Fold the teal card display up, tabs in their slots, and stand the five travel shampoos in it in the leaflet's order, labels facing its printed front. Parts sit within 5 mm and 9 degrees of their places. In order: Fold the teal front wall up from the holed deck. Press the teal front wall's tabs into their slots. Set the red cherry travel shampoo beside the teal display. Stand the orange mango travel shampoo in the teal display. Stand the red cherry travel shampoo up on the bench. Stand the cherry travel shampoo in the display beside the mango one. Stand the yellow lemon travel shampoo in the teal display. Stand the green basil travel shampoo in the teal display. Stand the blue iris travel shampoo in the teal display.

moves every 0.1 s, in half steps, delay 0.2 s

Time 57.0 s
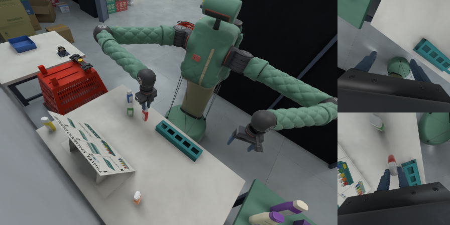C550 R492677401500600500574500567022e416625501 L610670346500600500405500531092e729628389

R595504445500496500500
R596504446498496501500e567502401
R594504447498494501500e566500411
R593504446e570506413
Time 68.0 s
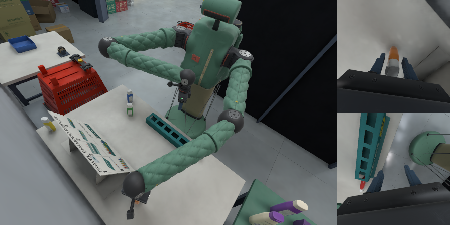C550 R541683419500600500509500600058e430628476 L490708292500600500405500533041e594640366

L502496503500500500494
hold
L501496502498500501494
hold
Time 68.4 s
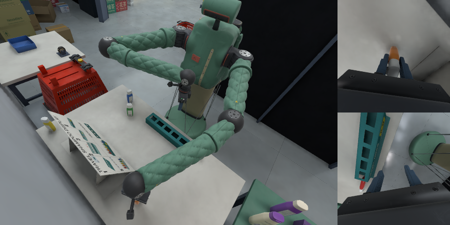C550 R541683419500600500509500600058e430628476 L490708292500600500405500533029e594640366

L502496503500500500494
hold
L502496503
hold
hold
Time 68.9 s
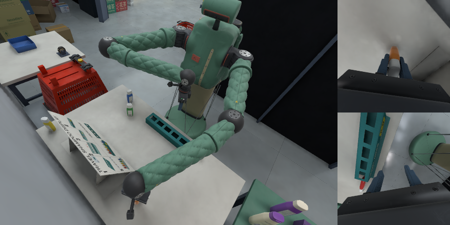C550 R541683419500600500509500600058e430628476 L490708292500600500405500533026e594640366

L502492503
L502484503500498500500
L503476505500494500500
L514470515500486500500
L529462534500478500500
L547462553500472500500
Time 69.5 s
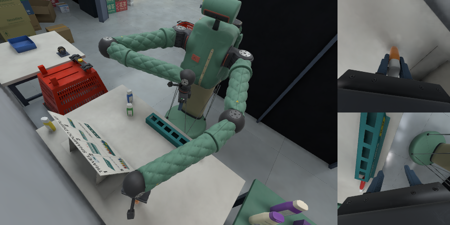C550 R541683419500600500509500600058e430628476 L490706292500600500405500530026e594639365

Re500510500 L564470574500468500500e587486475
L573480585500466500500e595490477
L572480588502464499500e591492486
L570482589502464499500e582494489
